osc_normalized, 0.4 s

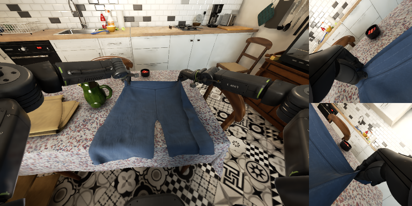R 698 -215 47, 43 20 -88, 76 45 48, 0, tips 12 38 105, 19 45 106, 2 43 107, -11 39 103, -23 40 91. L 702 104 47, 20 0 -98, -98 1 -20, 0, tips 13 -34 104, 18 -42 106, 3 -43 106, -11 -38 102, -23 -40 92. Base. Head -5 43. Camera 138 -8 395, 73 -6 -69, -8 -100 0

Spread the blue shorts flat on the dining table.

[0.004, -0.001, -0.002, 0.000, 0.000, 0.000, 1.00, 0.000, 0.000, 0.000, 0.000, 0.000, 0.000, 0.000, 0.000, 0.000, 0.000, 0.000, 0.000, 0.000, 0.000, 0.000, 0.003, 0.000, -0.002, 0.000, 0.000, 0.000, 1.00, 0.000, 0.000, 0.000, 0.000, 0.000, 0.000, 0.000, 0.000, 0.000, 0.000, 0.000, 0.000, 0.000, 0.000, 0.000, 0.421, 0.000, 0.001, 0.000, 0.000]
